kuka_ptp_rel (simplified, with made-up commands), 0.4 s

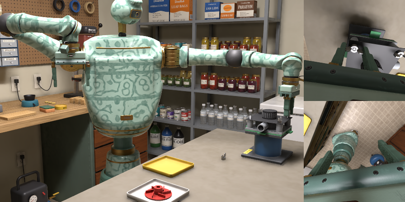R joints 145 54 -123 124 -93 101 -151, 362 -242 332, 0 0 -100, 0 -100 0, 110. L joints 93 71 -90 51 -122 106 -16, 445 651 188, 0 -1 -100, 61 -79 1, 39. Torso joints 373. Base. Camera 1692 -227 493, -96 22 -18, 22 98 0

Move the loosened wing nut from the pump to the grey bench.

R: PTP_REL {A1 0.03, A2 0.06, A3 -0.02, A4 0.03, A5 -0.02, A6 0.01, A7 -0.03}
L: PTP_REL {A1 -0.73, A2 0.04, A3 2.29, A4 0.27, A5 -1.95, A6 1.42, A7 26.13}
L: GRIP(33.5)
